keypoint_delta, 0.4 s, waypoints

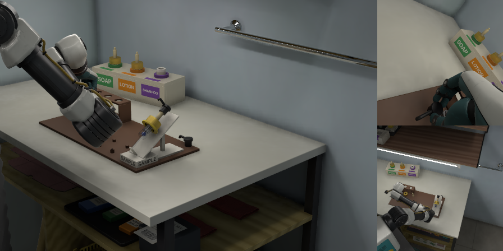R -333 615 1828, 0 100 0, 8 0 100, 17, tips 15 32 124, 24 64 125, 6 64 124, -10 40 60, -21 40 54. Base. Camera 1469, 0 35 94, 100 0 0

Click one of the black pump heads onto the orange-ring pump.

R527436543503500514501500485t502516495i498492498m500493497r500501497l500501498 B500500500
